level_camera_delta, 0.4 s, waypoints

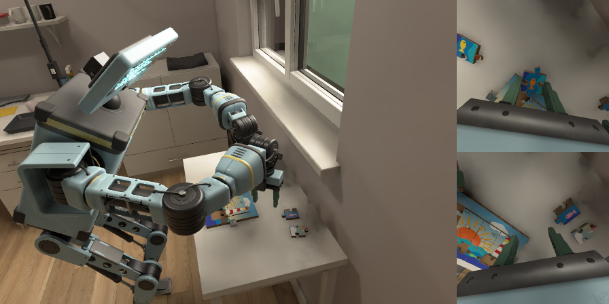R 59 687 753, 0 100 0, 90 -1 -43, 61. L 15 694 920, 2 100 3, 65 1 -76, 43. Base. Camera 743, -5 54 84, 100 9 0

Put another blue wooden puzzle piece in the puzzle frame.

R549503489499571500500 L417494451498428499492 B500500500
